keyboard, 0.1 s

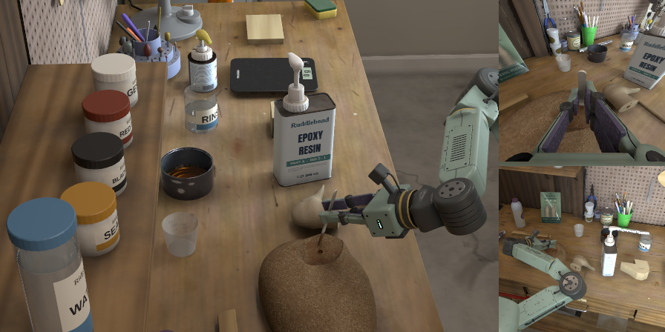R 142 933 1130, -75 45 48, 54 0 84, 8. Base. Camera 1980, 0 59 81, 100 0 0

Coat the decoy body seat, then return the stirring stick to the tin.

> a5 r1 s1 x8
